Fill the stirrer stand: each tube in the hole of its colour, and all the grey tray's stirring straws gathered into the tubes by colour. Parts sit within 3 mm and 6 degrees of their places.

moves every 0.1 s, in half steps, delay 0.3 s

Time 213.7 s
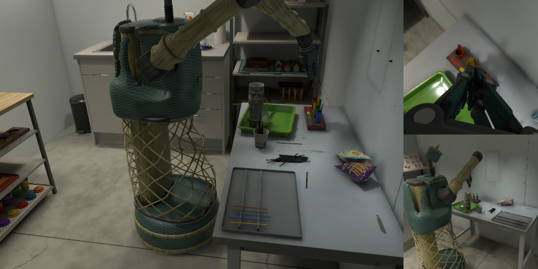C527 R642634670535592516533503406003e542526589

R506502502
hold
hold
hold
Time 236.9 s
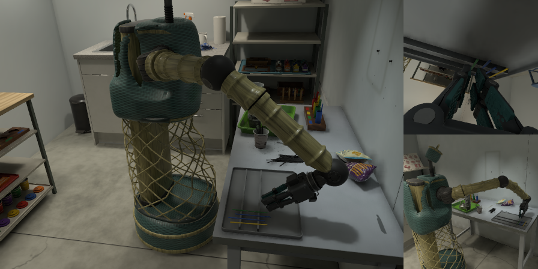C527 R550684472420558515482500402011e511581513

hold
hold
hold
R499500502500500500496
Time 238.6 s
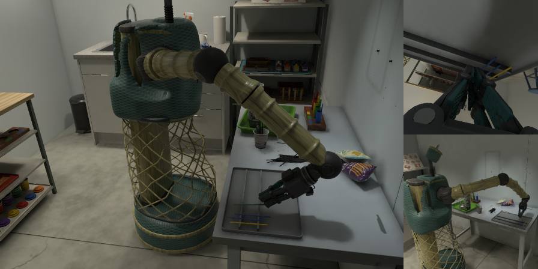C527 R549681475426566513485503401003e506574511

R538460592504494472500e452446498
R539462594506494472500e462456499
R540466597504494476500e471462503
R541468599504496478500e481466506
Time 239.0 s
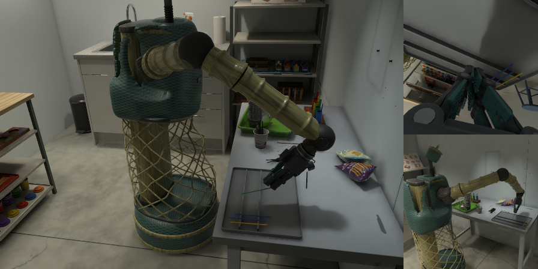C527 R556673490440580510492507401003e494562509

R543470600504496478500e488470509
R545468601504496478500e492472510
R541472599503496480500e498474512
R543474600503496480500e505476515
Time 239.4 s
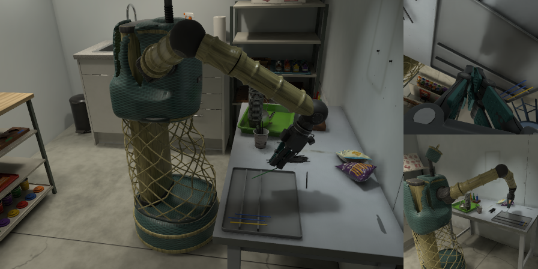C527 R566665513457590509500510401003e488551510

R545474601505496480500e509478516
R545474601504496482500e515480518
R545476601502494482500e521480520
R547476601503494480500e524478523
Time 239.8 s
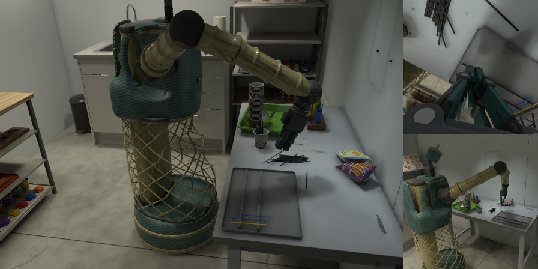C527 R574660532470595509504511401003e488546513

R545476601505496480500e524480523
R545476601504496482500e527482524
R548476599502496482500e532482528
R548478599502496482500e533480533
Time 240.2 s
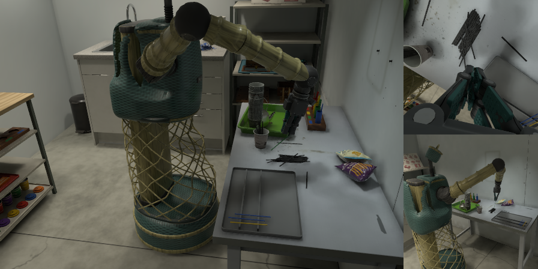C527 R585654556484598510511512401003e493540519

R548478599505496480500e534480535
R550478600505496480500e536482536
R550480600503494480500e539482539
R550480600503494480500e542482544
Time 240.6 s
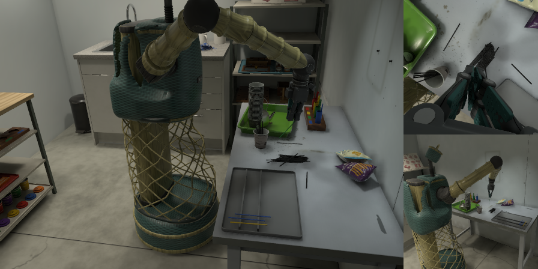C527 R595649578497599511516511402003e501535526

R550480598503496480500e541480546
R552480599503496480500e542482549
R554480600504494478500e543482553
R555482598504494478500e541480557
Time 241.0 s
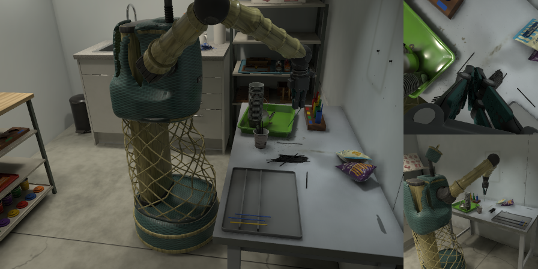C527 R606644599511599513521510403003e510531536

R557482598504494476500e542480561
R559482597503494473500e540480567
R561484593504492472500
R562484588504492472500
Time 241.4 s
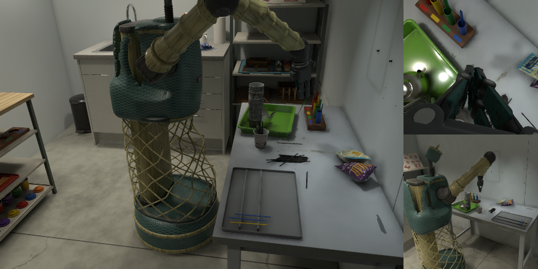C527 R616640617524596515526508404003e516527545

R561486574504492470500
R557490560504492470500e523470578
R549492543504494472500e516468576
R539496527502494475500e509466577
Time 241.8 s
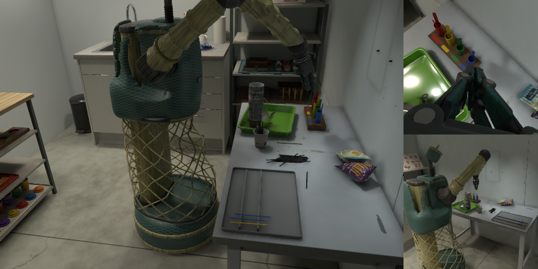C527 R629636637542589519533505406003e525522560

R523498514e504476554
hold
R503500497501500498500
hold
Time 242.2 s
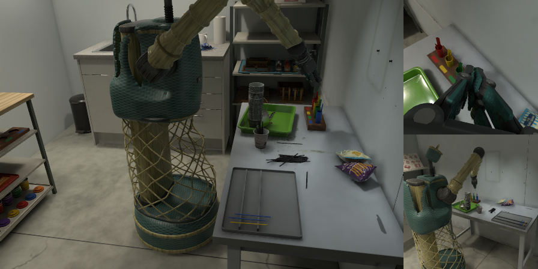C527 R639635646556579523538500407003e528515579

hold
R505508515
R510518527
R513528536
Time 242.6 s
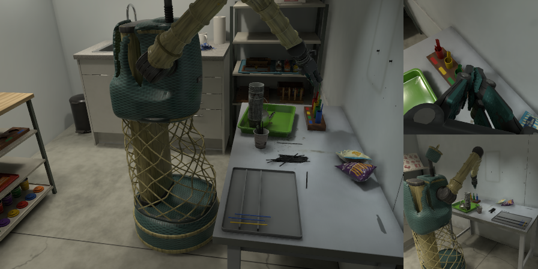C527 R639635645557579523538500408003e528514580

R513532541
R510540533e528514546
R506546519e527520531
R502552505
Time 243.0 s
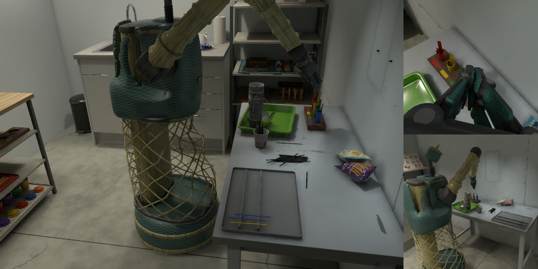C527 R641641652557579523538500408003e533515590

R500556500
R500562500502500501500
R501566498
R500566500
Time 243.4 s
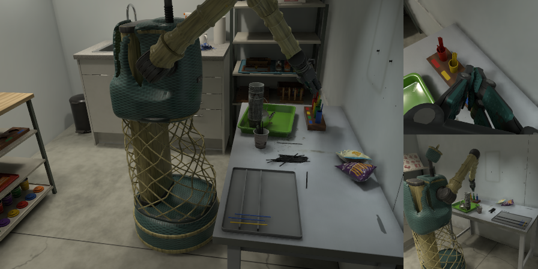C527 R642652655557579523538500408003e540522590

R498558499
R498534499
hold
hold
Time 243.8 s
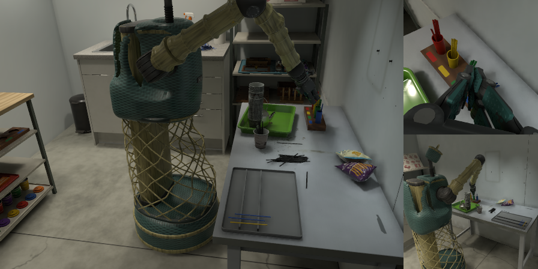C527 R642666655557579524538500407003e547537580

hold
hold
hold
R498500499
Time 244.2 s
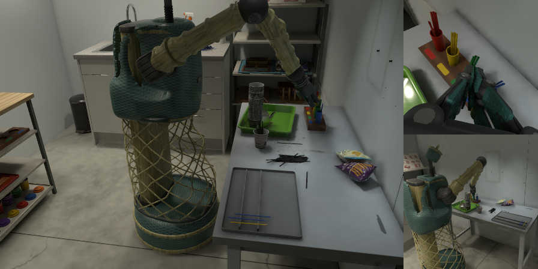C527 R642667655557579524538500408003e547539579

hold
hold
hold
R500500500500500500505
hold
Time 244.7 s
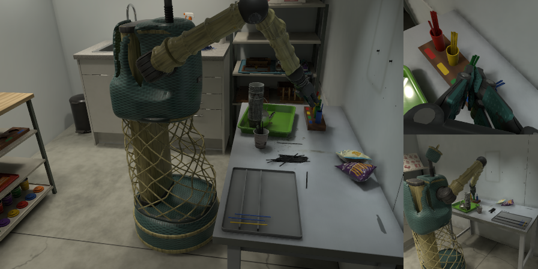C527 R642667654557579524538500408003e547539579

hold
hold
R494490500e494488504
R487474495e484472503
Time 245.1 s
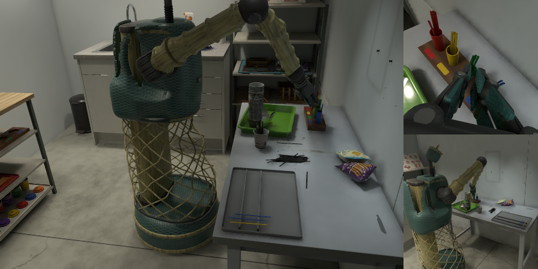C527 R642667654557579524538500408011e547539579

R481470493499502504500e480454521
R481480489499502510500e481440555
R483488488497502514500e480436576
R486488485497504514500e480444569
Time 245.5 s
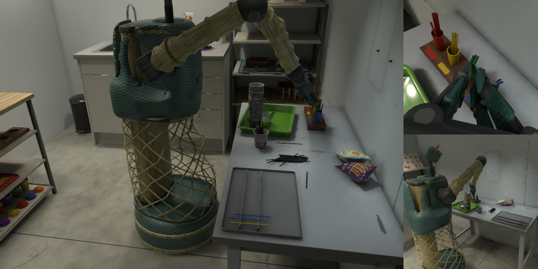C527 R641665654557579524538500408011e546536579

R482484473497506514500e482472509
R475484462498506518500e484504437
R468490446498506523500e481530392
R461492431498506525500e476540375
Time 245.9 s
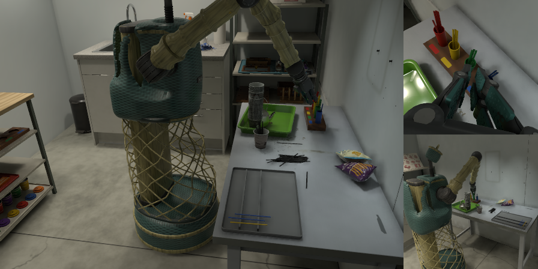C527 R637660650550584521535502406011e540523590

R453494416497506527500
R451494404497506527500
R453500399497506527500e460532403
R454502397498508525500e457530411
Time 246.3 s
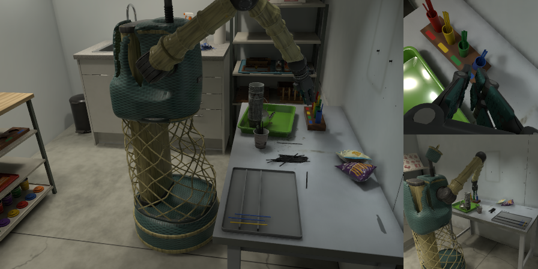C527 R629658638536592517530506405011e535529567

R454506395498508523500e458526422
R456506396496506522500e458522432
R456506396496504522500e458522439
R458508396497506520500e459520443
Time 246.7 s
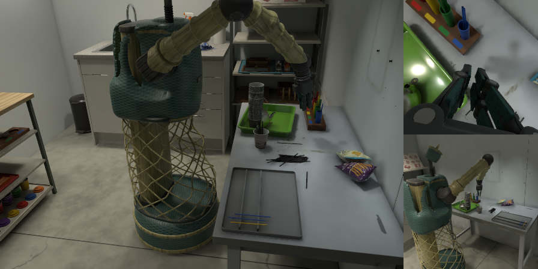C527 R620658619522596515525510404011e528533552

R458510396495506520500e459518447
R458512396495506520500e462518453
R458512396496506518500e460516456
R458510396496504518500e463516460
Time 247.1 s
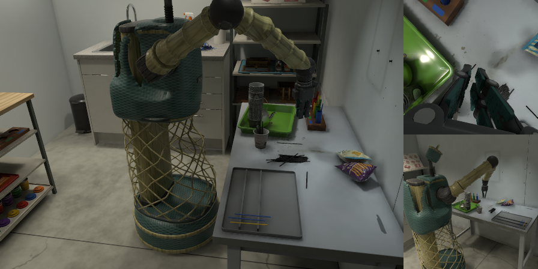C527 R609659594506599513519512403011e516539535

R457512394495504520500e465518462
R460514397498506518500e468520465
R461516395496506518500e471520469
R459514394496504518500e474520472
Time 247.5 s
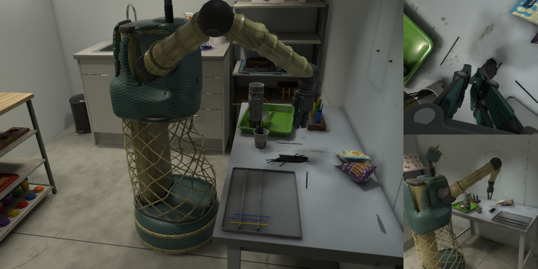C527 R599662572493599512514513402011e508542526

R458514396495504520500e477520475
R457514398495506520500
R460516397496506518500
R461516395496504518500e486522480
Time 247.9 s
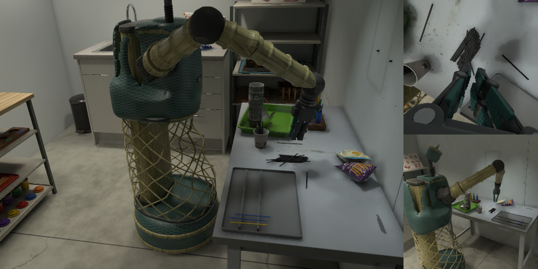C527 R591665550481597511509513401011e501547519

R458516396495504520500e490526481
R458516396495504520500e495524485
R460518397495506520500e500524489
R459518399495506520500e503526491
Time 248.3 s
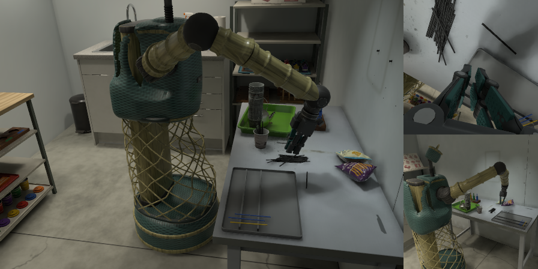C527 R583667531470595511505513401011e498550516

R457518398495504521500e507530492
R458518396494504523500e513536492
R457520398496506524500
R457520398496506524500
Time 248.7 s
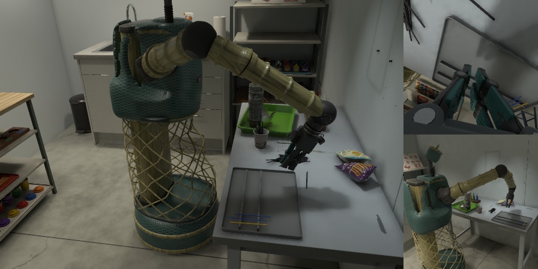C527 R573671506456589511498511401011e497557512

R458520403495506526500
R460520410494506530500e539556505
R463522419494506530500e540564506
R467520436494506530500e545564510
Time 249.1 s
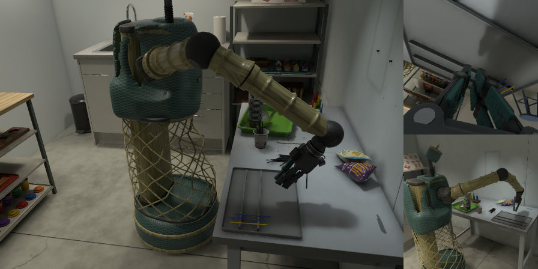C527 R563676484442580512492509401011e502566511

R474516455494506528500e542558513
R481510474493506525500e540550514
R486508486495504521500e531540513
Re519522507
